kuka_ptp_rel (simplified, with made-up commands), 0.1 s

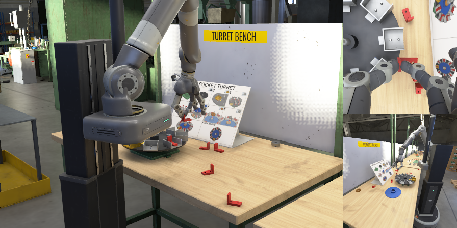R joints -47 30 45 120 -26 35 28, 35 497 1029, -21 15 -97, 45 89 4, 0, tips 0 -13 175, 30 95 176, 0 10 177, -30 95 176. Torso joints 861. Base. Camera 830 -1117 1450, -46 86 -23, 89 46 -3

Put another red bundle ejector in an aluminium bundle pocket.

PTP_REL {A1 -2.25, A2 0.34, A3 -0.40, A4 0.04, A5 -0.69, A6 -0.36, A7 0.82}
